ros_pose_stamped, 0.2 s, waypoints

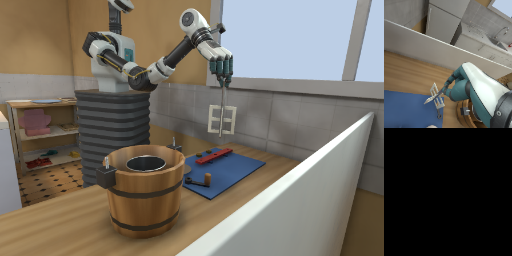R 654 -381 353, 17 17 -97, 74 -67 1, 0, tips 15 38 124, 16 56 125, 7 45 63, -11 43 56, -22 42 51. Base. Camera 746 -1074 366, -26 94 -23, 96 28 4
pose: {position: {x: 0.6537, y: -0.3805, z: 0.3533}, orientation: {x: -0.906, y: -0.405, z: -0.112, w: 0.042}}
gripper: {position: 0.0000}
thumb: {thumb_x: 0.0153, thumb_y: 0.0384, thumb_z: 0.1242}
index: {index_x: 0.0160, index_y: 0.0561, index_z: 0.1253}
middle: {middle_x: 0.0066, middle_y: 0.0452, middle_z: 0.0626}
ring: {ring_x: -0.0105, ring_y: 0.0426, ring_z: 0.0558}
little: {little_x: -0.0219, little_y: 0.0416, little_z: 0.0506}
base: {forward: 0.0000, left: 0.0000, turn_left: 0.000}

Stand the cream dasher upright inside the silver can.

pose: {position: {x: 0.6265, y: -0.4380, z: 0.3742}, orientation: {x: -0.909, y: -0.400, z: -0.109, w: 0.039}}
thumb: {thumb_x: 0.0180, thumb_y: 0.0526, thumb_z: 0.1190}
index: {index_x: 0.0183, index_y: 0.0424, index_z: 0.1201}
middle: {middle_x: 0.0066, middle_y: 0.0451, middle_z: 0.0624}
ring: {ring_x: -0.0108, ring_y: 0.0429, ring_z: 0.0555}
little: {little_x: -0.0214, little_y: 0.0415, little_z: 0.0505}
base: {forward: -0.0001, left: 0.0003, turn_left: 0.000}
